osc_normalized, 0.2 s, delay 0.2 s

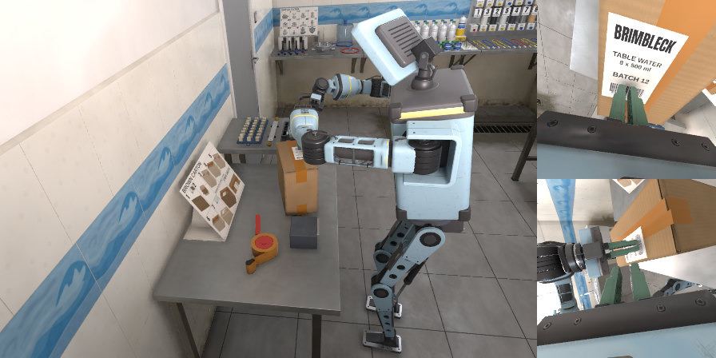R 474 -232 340, 9 86 -50, 20 -50 -84, 16. L 488 -124 258, 13 -30 -95, 91 41 -1, 5. Base. Camera 141 1250 1044, 29 -78 -56, -95 -31 -7

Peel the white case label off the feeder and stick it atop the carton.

[-0.001, -0.002, 0.000, 0.000, 0.000, 0.000, 0.70, -0.026, 0.062, -0.023, 0.000, 0.000, 0.000, 0.43, 0.000, 0.000, 0.000]
